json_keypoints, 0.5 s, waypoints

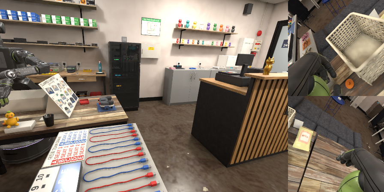R 424 -45 1106, 0 0 -100, 100 0 0, 96, tips 15 -12 123, 21 106 124, 4 106 125, -13 107 122, -28 104 102. L 609 413 849, 0 0 -100, -99 -12 0, 7, tips 17 -31 107, 18 -62 108, 6 -43 74, -10 -40 66, -21 -40 59. Base. Camera 1482 1249 1244, -94 9 -32, 8 100 4
{"right": {"points": [424.3, -44.3, 1226.2, 366.2, -44.5, 1106.3, 482.2, -44.6, 1106.2], "thumb": [15.0, -12.0, 123.1], "index": [21.1, 105.6, 124.2], "middle": [3.9, 106.3, 125.3], "ring": [-12.5, 106.7, 121.6], "little": [-28.1, 104.3, 102.2]}, "left": {"points": [608.7, 412.9, 969.4, 595.5, 411.6, 849.4, 622.0, 414.8, 849.5], "thumb": [17.3, -31.1, 106.6], "index": [17.8, -62.2, 108.0], "middle": [6.2, -43.4, 74.4], "ring": [-10.0, -40.4, 66.1], "little": [-21.0, -39.5, 59.2]}, "base": [0.0, 0.0, 0.000]}

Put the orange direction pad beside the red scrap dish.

{"right": {"points": [424.1, -44.0, 1226.3, 366.0, -44.5, 1106.3, 482.0, -44.5, 1106.2]}, "left": {"points": [627.8, 423.2, 910.1, 614.8, 422.6, 790.0, 641.5, 426.1, 790.1], "thumb": [17.1, -30.8, 106.2], "index": [17.5, -62.4, 108.0], "middle": [6.1, -43.4, 74.5], "ring": [-10.1, -40.5, 66.3], "little": [-20.6, -39.5, 59.2]}, "base": [0.0, 0.2, 0.000]}
